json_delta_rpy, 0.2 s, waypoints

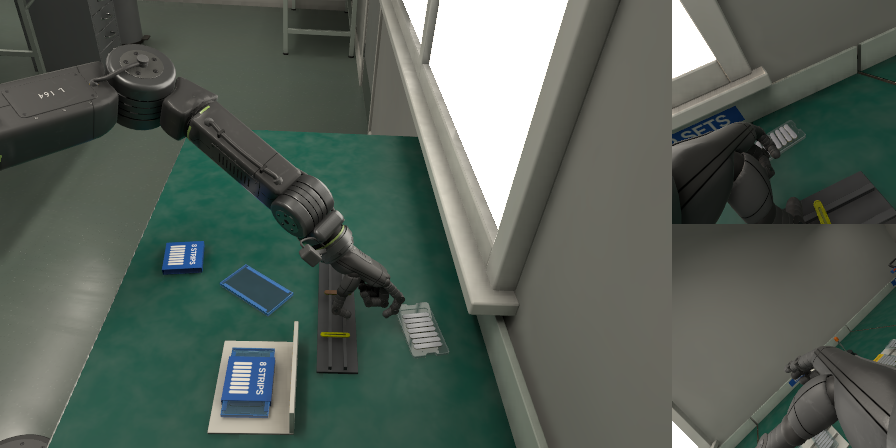R 485 -30 322, -16 98 -10, 98 16 8, 81, tips 13 -10 103, 18 89 104, 3 90 105, -11 90 102, -24 88 86. L 341 687 33, 29 -17 -94, -52 -85 -1, 31, tips 13 -9 91, 13 -69 91, 5 -36 62, -8 -34 55, -18 -33 50. Base. Camera 740 303 630, -63 49 -61, 58 81 5

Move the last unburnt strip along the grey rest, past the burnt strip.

{"right": {"position": {"x": 0.6, "y": 0.2, "z": -0.2}}, "left": {"position": {"x": -9.8, "y": -47.7, "z": -7.0}, "rotation": {"roll": -0.4, "pitch": -0.3, "yaw": -4.0}, "thumb": {"thumb_x": -0.1, "thumb_y": 0.1, "thumb_z": 0.0}, "index": {"index_x": 0.0, "index_y": 0.6, "index_z": 0.1}, "middle": {"middle_x": 0.0, "middle_y": -0.1, "middle_z": -0.6}, "ring": {"ring_x": -0.8, "ring_y": -0.1, "ring_z": -0.7}, "little": {"little_x": 0.2, "little_y": 0.0, "little_z": 0.0}}, "base": {"forward": -0.1, "left": 0.1, "turn_left": 0.0}}
